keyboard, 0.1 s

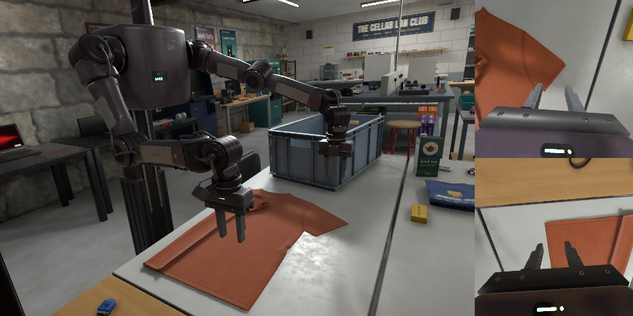R -43 380 603, 0 100 0, -84 0 54, 42. L 326 384 960, 0 100 0, 85 0 -53, 45. Base. Camera 589, -2 30 96, 100 8 0

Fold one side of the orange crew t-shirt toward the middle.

R> f1 L> f1
